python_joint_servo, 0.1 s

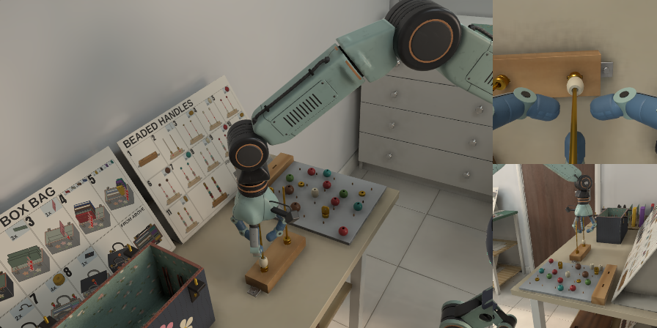R joints -24 42 77 -4 55 -17, 531 241 909, -1 -1 -100, 73 68 -1, 29, tips 0 -23 133, 20 11 133, -19 11 133. Torso joints 270. Base. Camera 232 906 1610, 35 -75 -56, -93 -36 -10
arm.servo_j([-0.417, 0.728, 1.336, -0.076, 0.959, -0.294])
arm.gripper.move(0.029)
arm.move_thumb(0.000, -0.023, 0.133)
arm.move_index(0.020, 0.011, 0.133)
arm.move_middle(-0.019, 0.011, 0.133)
torso.move(0.270)
base.move(0.000, 0.000, 0.000)

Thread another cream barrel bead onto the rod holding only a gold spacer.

arm.servo_j([-0.419, 0.709, 1.331, -0.076, 0.983, -0.295])
arm.move_thumb(0.000, -0.022, 0.133)
arm.move_index(0.019, 0.011, 0.133)
